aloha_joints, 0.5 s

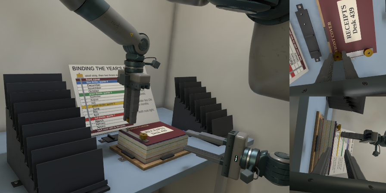R joints -29 16 -50 121 -101 -29 -1, 335 25 93, 93 37 -1, 1 0 100, 40. L joints 97 29 -121 113 -96 62 -3, 525 134 118, 0 -1 -100, -100 -6 0, 25. Torso joints 748. Base. Camera -177 580 383, 80 -57 -21, -56 -82 10
[1.699, 0.514, -2.111, 1.979, -1.667, 1.084, -0.048, 0.19, -0.506, 0.285, -0.867, 2.112, -1.766, -0.498, -0.016, 0.31, 0.748, 0.000, 0.000, 0.000]

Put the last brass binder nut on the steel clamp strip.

[1.703, 0.553, -2.123, 2.033, -1.695, 1.090, 0.059, 0.00, -0.511, 0.282, -0.863, 2.121, -1.756, -0.492, -0.031, 0.31, 0.745, 0.000, 0.000, 0.000]
